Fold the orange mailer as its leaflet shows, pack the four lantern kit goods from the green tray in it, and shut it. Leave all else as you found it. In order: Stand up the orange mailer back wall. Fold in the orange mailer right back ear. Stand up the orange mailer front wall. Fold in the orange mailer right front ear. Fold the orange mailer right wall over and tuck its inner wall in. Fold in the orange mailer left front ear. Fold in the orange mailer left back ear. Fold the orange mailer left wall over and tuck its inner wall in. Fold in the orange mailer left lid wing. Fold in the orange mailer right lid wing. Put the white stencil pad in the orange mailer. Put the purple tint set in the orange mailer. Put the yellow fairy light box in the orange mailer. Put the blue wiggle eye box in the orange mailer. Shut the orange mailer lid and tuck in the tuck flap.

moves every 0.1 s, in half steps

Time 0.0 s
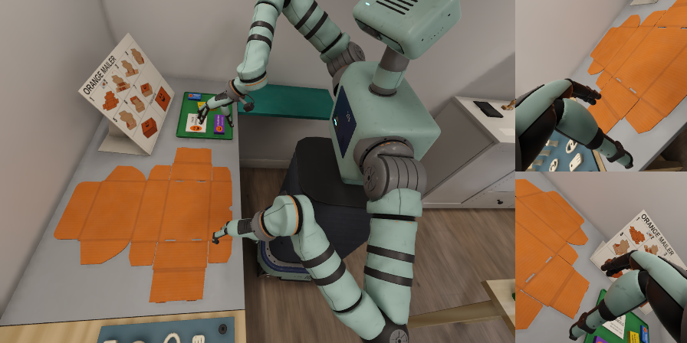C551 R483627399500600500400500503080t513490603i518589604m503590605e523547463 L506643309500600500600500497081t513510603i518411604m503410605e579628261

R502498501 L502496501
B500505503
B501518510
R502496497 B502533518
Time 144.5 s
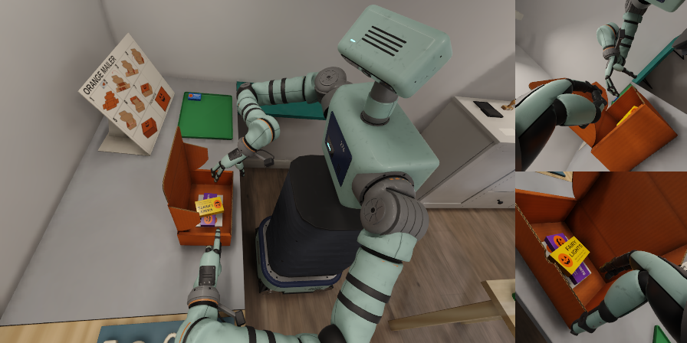C551 R497655369500600500405500470076t513494604i518583606m503583605e509629446 L491651303495576564506565424000t527434579i524408602m505467553e563645253

R506500602504500491500t500511502i500492501m500497500
R491502606505502493500t500501500i500501500m500499500e547494602
R481502607503502495500i500501500e557494599
R473502603503502495500t500496499m500501500e562486596
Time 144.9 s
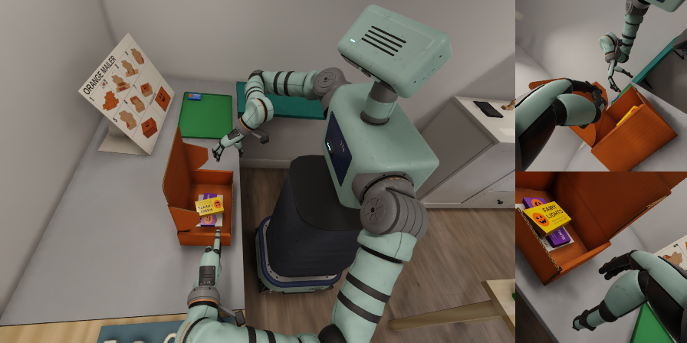C551 R495656392505600502405505470071t513497605i518582606m503581605e519627469 L491651303495576564506565424000t527434579i524408602m505467553e563645253

R468504600502504497500
R464506599502506501500
R459506599500506503500
R456504596500506503500
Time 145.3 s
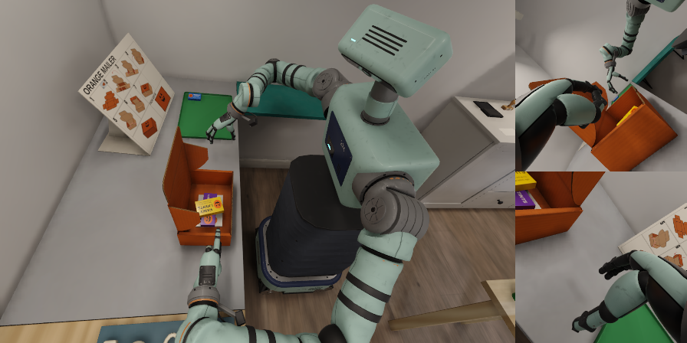C551 R486657414505600502404506474073t513496605i518582606m503582605e534622487 L491651303495576564506565424000t527434579i524408602m505467553e563645253

R458506597500508503500
R458506597500508503500
R459506596500506503500e545480530
R459506596499506502500e537486521
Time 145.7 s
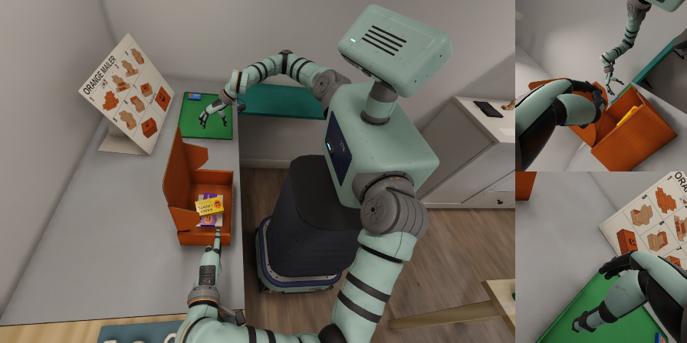C551 R476659436504600501402504479073t513496605i518582606m503582605e546616496 L491651303495576564506565424000t527434579i524408602m505467553e563645253

R456506596500508503500
R457504595500508503500
R459504596500506503500
R459506596500506503500
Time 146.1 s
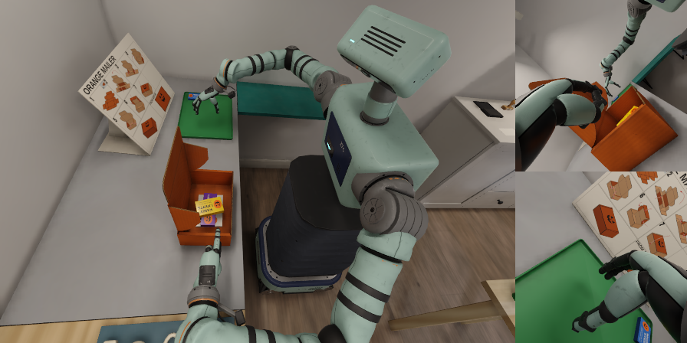C551 R466661458503600500401503484073t513496605i518582606m503582605e551612499 L491651303495576564506564424000t527434579i524408602m505467553e563645253

R459506596500508503500
R459506596500508503500
R457506595500506503500
R458506593500506503500
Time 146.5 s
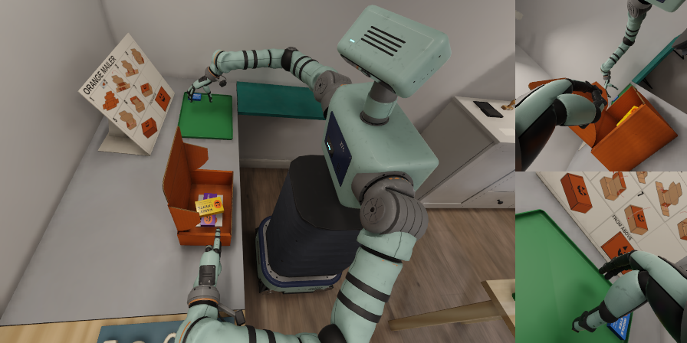C551 R456663480502600499401501489073t513496605i518582606m503582605e551613498 L491651303495576564506564424000t527434579i524408602m505467553e563645253

R458506593502506501500
R457506595502506501500
R457504595502508504500
R465504576
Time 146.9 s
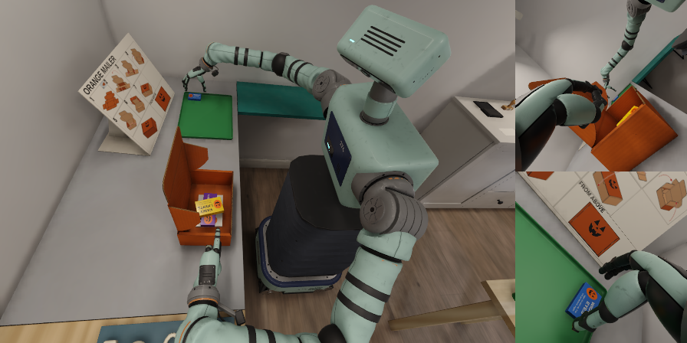C551 R446664501500600499400500494073t513496605i518582606m503582605e543618494 L491651303495577564506564424000t527434579i524408602m505467553e563645253

R483502537502504501500
hold
hold
hold
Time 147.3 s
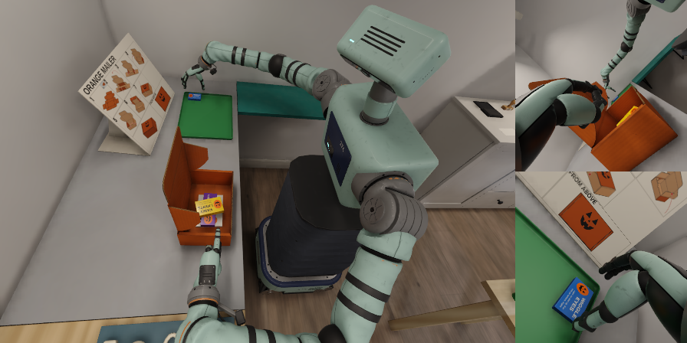C551 R445665504500600500400500495073t513496605i518582606m503582605e540618492 L491651303495576564506564424000t527434579i524408602m505467553e563645253

hold
hold
R501496496
hold
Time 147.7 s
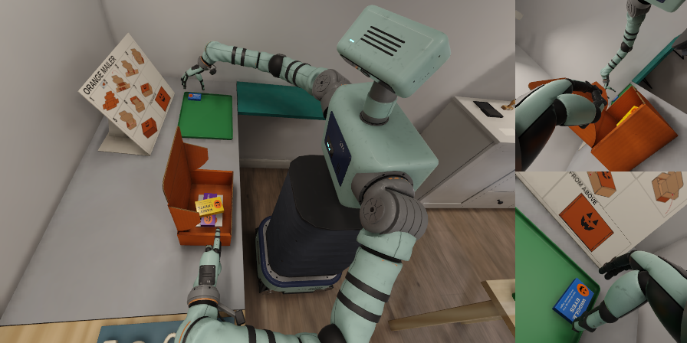C551 R445665503500600500400500495073t513496605i518582606m503582605e540618492 L491651303495576564506564424000t527434579i524408602m505467553e563645253

hold
hold
R506522502500498500500
R508546503500496500500
R506554502
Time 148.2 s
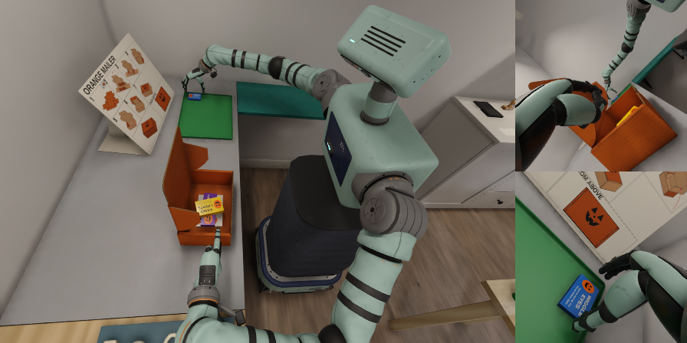C551 R445670504500600500400500493073t513496605i518582606m503582605e539621491 L491651303495576564506564424000t527434579i524408602m505467553e563645253

R504548501
R504526498
hold
hold
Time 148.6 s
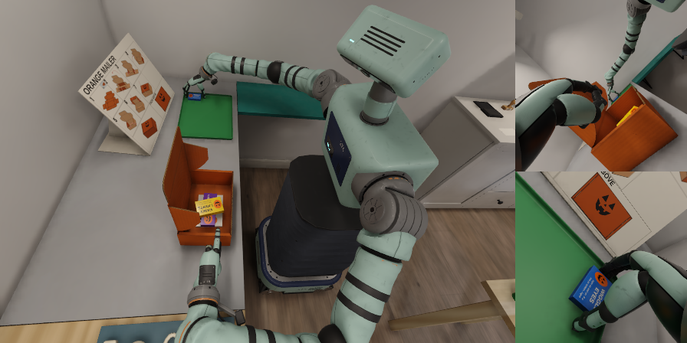C551 R446677504500600500400500493073t513496605i518582606m503582605e539624489 L491651303495576564506564424000t527434579i524408602m505467553e563645253

Rt500502500i500499500m500497500
Rt500508500i500493500m500491500
R503498500t500512500i500490500m500488500
Rt500510499i500490499m500489500
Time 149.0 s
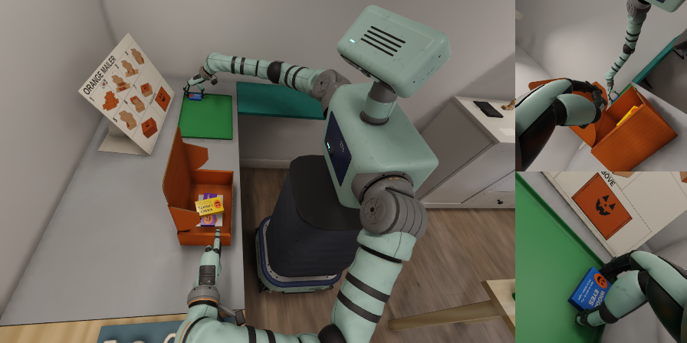C551 R446677504500600500400500493057t513504605i518574606m503574605e539624489 L491651303495576564506564424000t527434579i524408602m505467553e563645253

Rt500504499i500498499m500495500
Rt500503500i500501500m500499500
Rt500510501i500497501m500498500
Rt500516500i500492501m500496500
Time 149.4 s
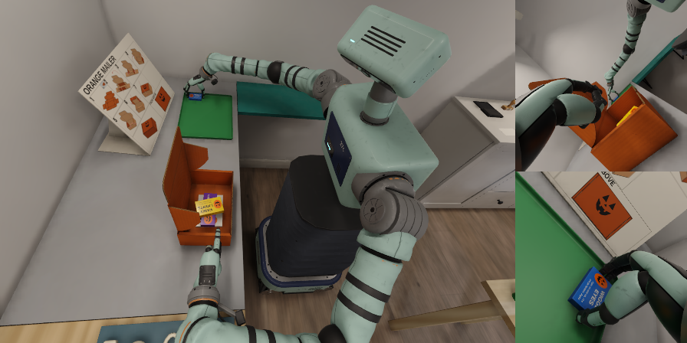C551 R446677504500600500400500493056t513505605i518574606m503574605e539625489 L491651303495576564506564424000t527434579i524408602m505467553e563645253

R501494498t500517500i500491500m500495500
R501476498t500517498i500489499m500493499
R503456500m500492499
R504446501
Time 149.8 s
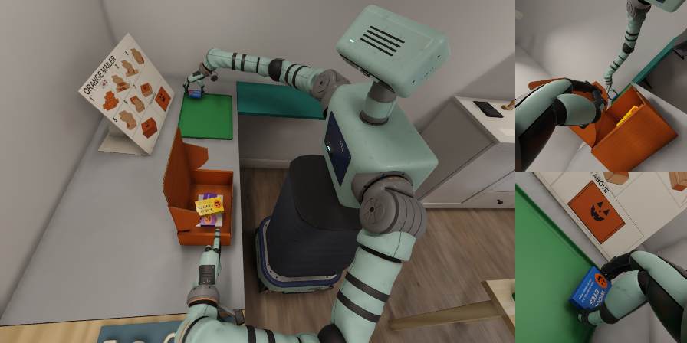C551 R446671504500600500400500493054t513506604i518573605m503574605e540622491 L491651303495576564506564424000t527434579i524408602m505467553e563645253

R503448500t501516499
R501466498
hold
hold
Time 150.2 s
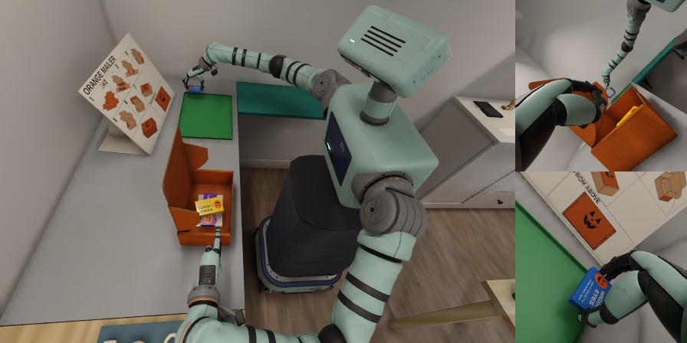C551 R446666504500600500400500493055t513506604i518573605m503573605e540619492 L491651303495576564506564424000t527434579i524408602m505467553e563645253

hold
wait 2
R504496501
hold
R503494500
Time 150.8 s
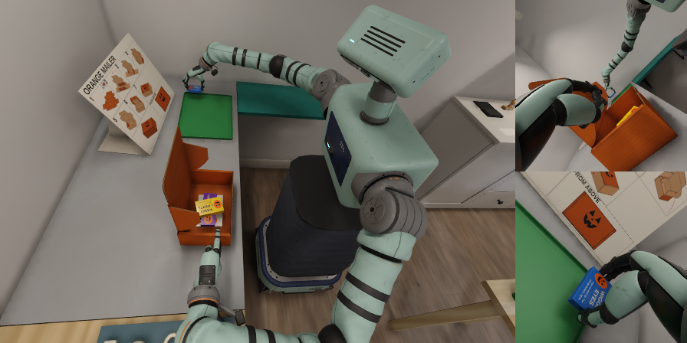C551 R446666504500600500400500493055t513506604i518573605m503573605e540619492 L491651303495576564506564424000t527434579i524408602m505467553e563645253

hold
hold
hold
R519490460
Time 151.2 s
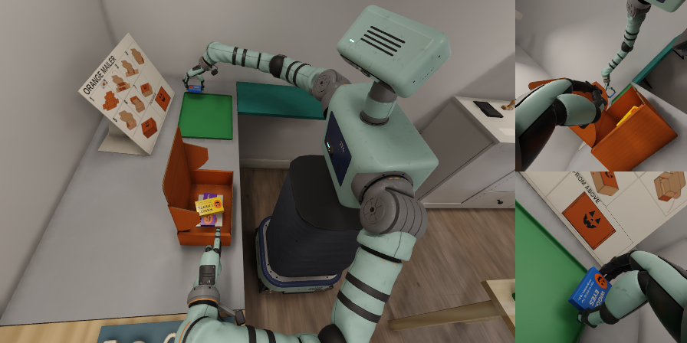C551 R446666503500600500400500493055t513506604i518573605m503573605e540619492 L491651303495576564506564424000t527434579i524408602m505467553e563645253

R537486421
R547486406501500498500
R547486403
R545486402
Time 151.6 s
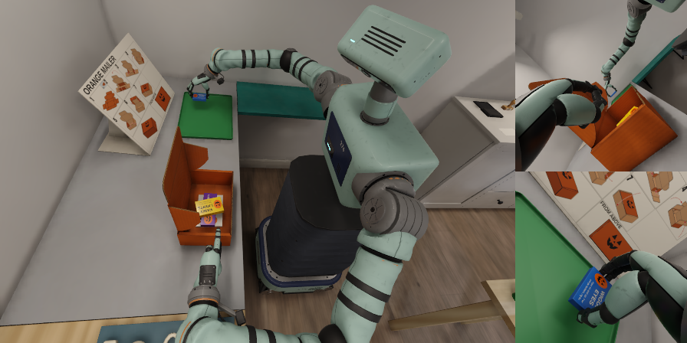C551 R455663482500600502400500494054t513506605i518573605m503573605e550614498 L491651303495576564506564424000t527434579i524408602m505467553e563645253

R546486405498500496500
R545484406
R545486406
R546486405500498497500
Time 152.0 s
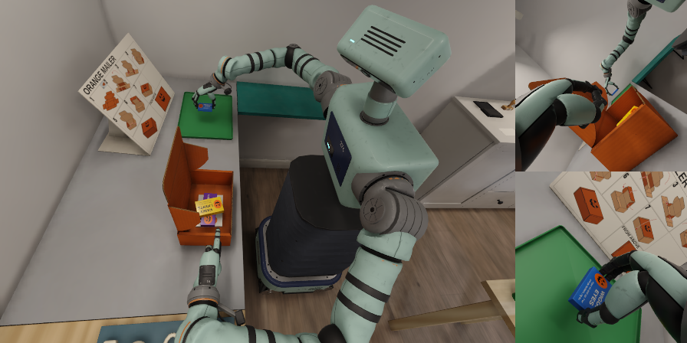C551 R465661462502600501400502494054t513506605i518573605m503573605e552610499 L491651303495576564506564424000t527434579i524408602m505467553e563645253

R546484405
R545486406
R543486405500500497500t502517499i499491500m500494499
R543484405
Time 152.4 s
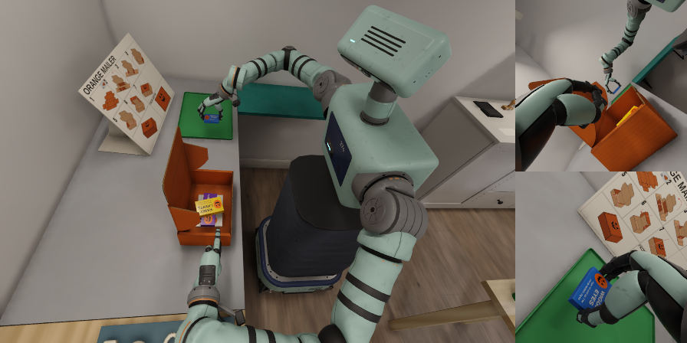C551 R474658441503600502400503493054t513506605i518573605m503573605e548612497 L491651303495576564506564424000t527434579i524408602m505467553e563645253

R545484406500500497500
R545486406
R545486406
R543486408500500497500
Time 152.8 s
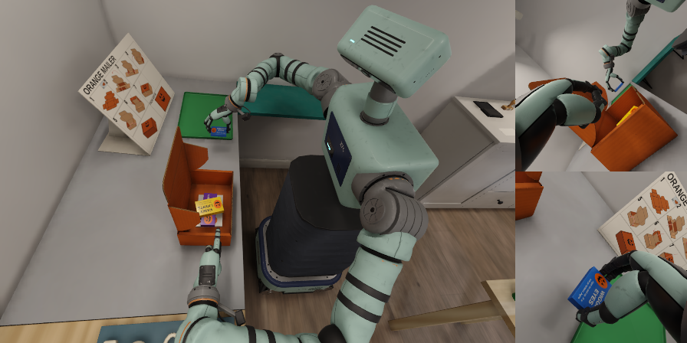C551 R484655420504600502400504494054t514506605i517573605m503573605e537617491 L491651303495576564506564424000t527434579i524408602m505467553e563645253

R542486407e432528440
R540486406
R537488406t499517499
R531490404
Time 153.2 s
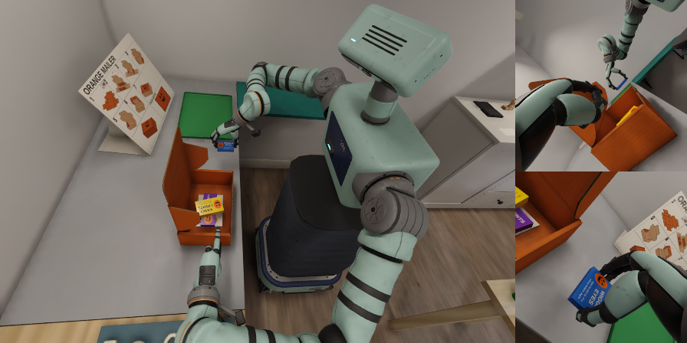C551 R491653401504600502400505494054t514506605i517573605m503573605e521621475 L491651303495576564506564424000t527434579i524408602m505467553e563645253

R528492402499500502500
R524494401498498503500
R519496401497498505500e454504399
R512496403497500505500e464506398
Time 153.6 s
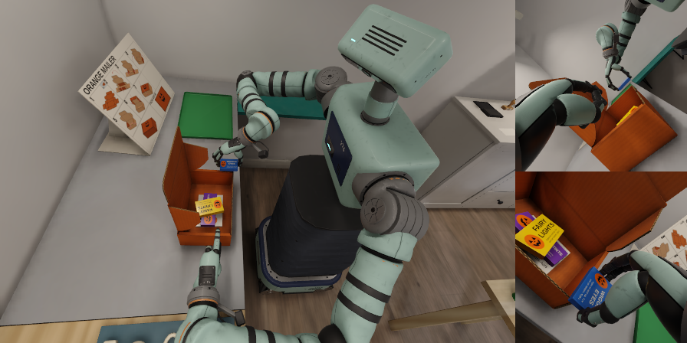C551 R496653376501600502400502493054t513506605i517573605m503573605e508621453 L491651303495576564506564424000t527434579i524408602m505467553e563645253

R503496406e474504403
R483498410496500502500
R464498416
R451502424
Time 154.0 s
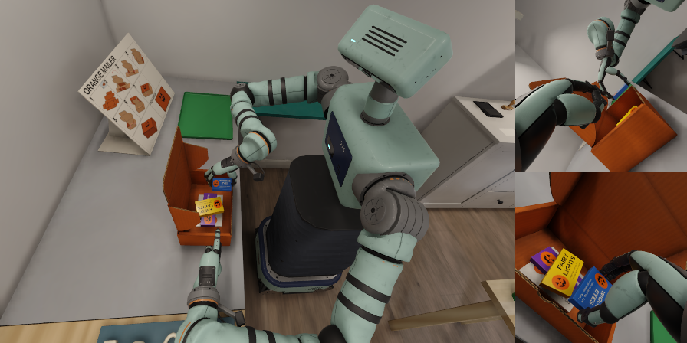C551 R490653356501600501400501493054t513506605i517573605m503573605e503621432 L491651302495576564506564424000t527434579i524408602m505467553e563645253

R447510433
R461534455
R476558478
R489558495
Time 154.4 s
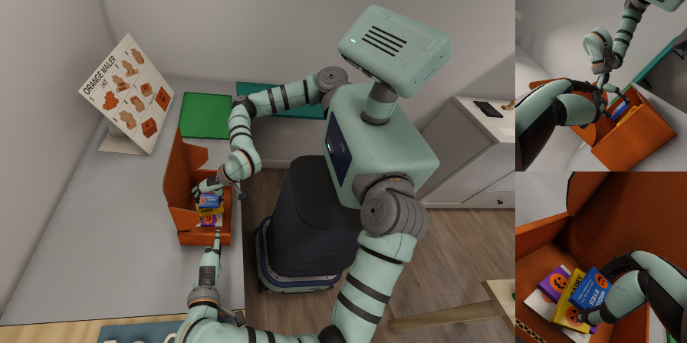C551 R483663346501600501400501493054t513506605i517573605m503573605e506627423 L491651302495576564506565424000t527434579i524408602m505467553e563645253

R498544503t500512499i500493500m501495500
R501524506t500504500i500498500m500498500
Rt500499500i500501500m500501500
Rt500499500i500501500m500501500
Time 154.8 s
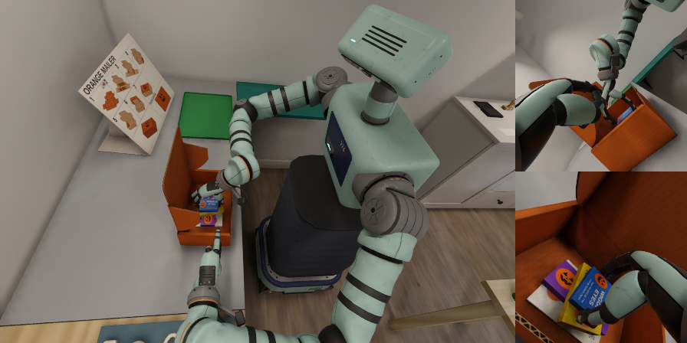C551 R483668347500600500400500493057t513504605i518574605m503574605e507631423 L491651303495576564506565424000t527434579i524408602m505467553e563645253

Rt500499500i500502500m500502500
Rt500498500i500503500m500503500
Rt500494500i500506500m500506500
Rt500493500i500506500m500508500
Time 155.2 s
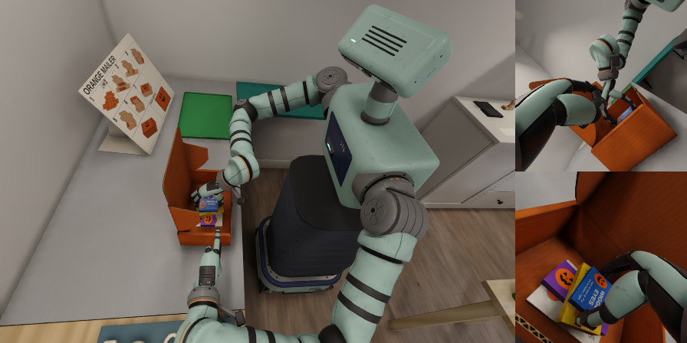C551 R483668347500600500400500493066t513500605i518579605m503579605e507631423 L491651303495576564506565424000t527434579i524408602m505467553e563645253

Rm500508500
Rm500506500
hold
Rm500499500
R502496501m500497500
hold
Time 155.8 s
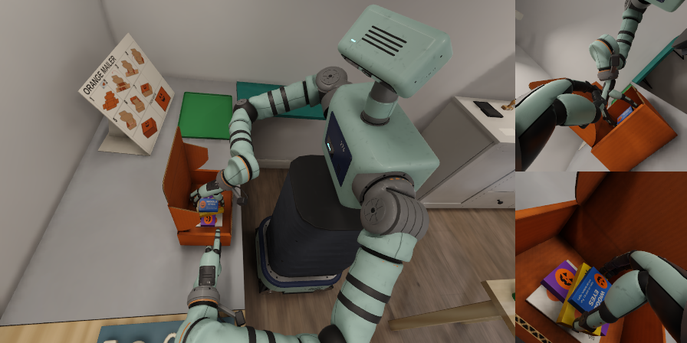C551 R482668347500600500400500493074t513496605i518582605m503583605e507631423 L491651303495576564506565424000t527434579i524408602m505467553e563645253

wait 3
R502498504
R501498506
hold
hold
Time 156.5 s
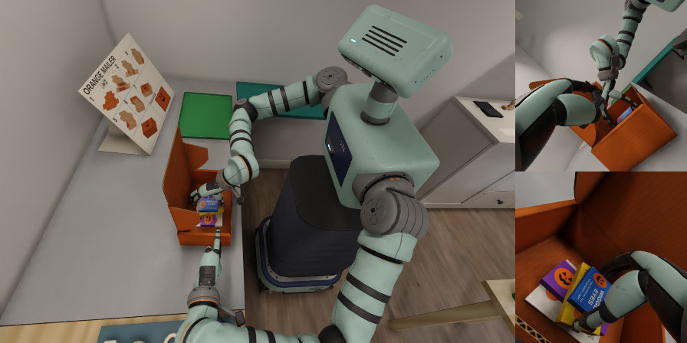C551 R482668347500600500400500493073t513496605i518582605m503583605e507631424 L491651303495576564506565424000t527434579i524408602m505467553e563645253

Rm500499500
hold
R504474501
R509434501500498503500
R512418501499498512500t500499500i500501500m500501500 L487494494493500500500
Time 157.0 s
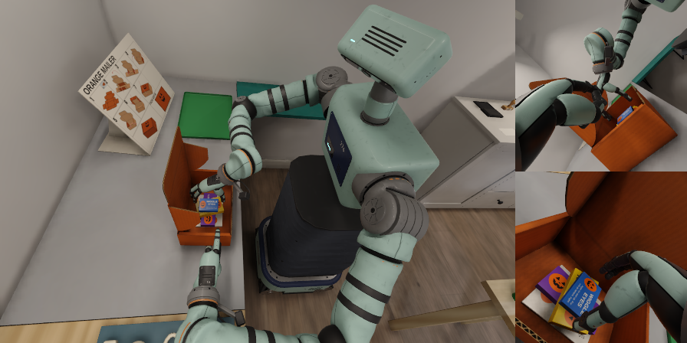C551 R483659347498600500400498492073t513496605i518582605m503582605e506628423 L491651302495577564506564423000t527434579i524408602m505467553e563645253

R516428499498496520500 L463492479478500499500
R517444497497494528500i500501500 L446490469468500497500
R517452497496494534500 L440490467465498497500
R520454497494494535500 L440492474467498498500
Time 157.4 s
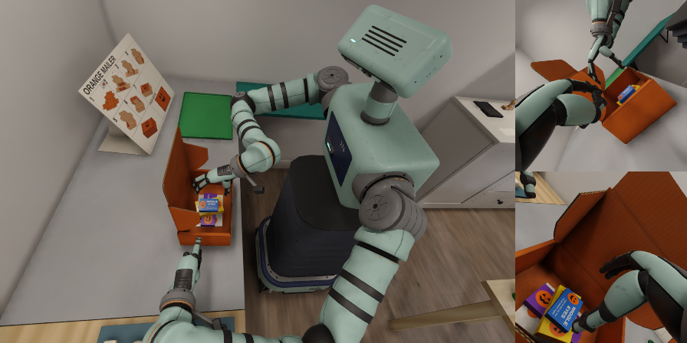C551 R486647346475597496404475489075t513495605i518583605m503583605e504623423 L478650295497589545507545411000t527434579i524408602m505467553e551635252

R520454497496494534500 L439496486470496498500
R517454497496494534500 L437500499471494499500
R512454496496494537500 L436506514474492499500
R505450493496496537500e493478493 L443506525478494499500
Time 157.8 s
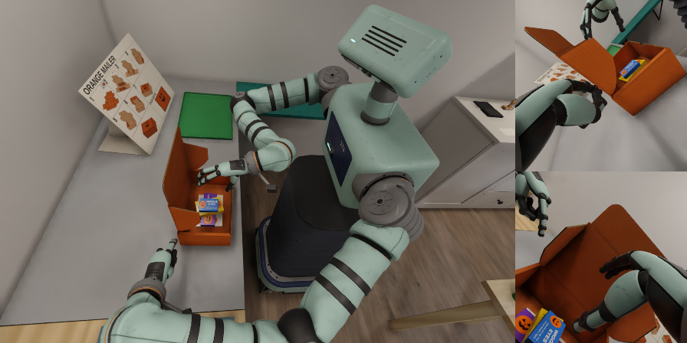C551 R488636344450586491415450486075t513495605i518583605m503583605e504622421 L464652295498596527511527404000t527434579i524408602m505467553e538628258

R496448492494498535500e490466490 L457504536484498498500
R488444489494498535500 L473502545488500496500
R481442489494498535500 L487500552492506497500
R478440489492500536500 L495498558497508498500
